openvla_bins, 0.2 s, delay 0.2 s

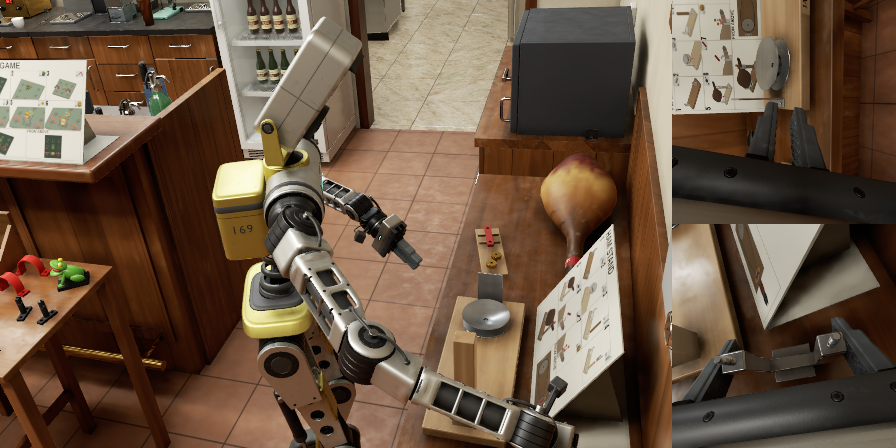R 389 384 1247, 38 26 89, 89 15 -43, 92. L 201 96 1703, 67 67 -32, -23 59 77, 15. Base. Camera 1122, -11 -84 -53

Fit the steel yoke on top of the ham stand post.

105 102 112 128 127 125 189 128 128 128 128 128 128 34 128 128 128
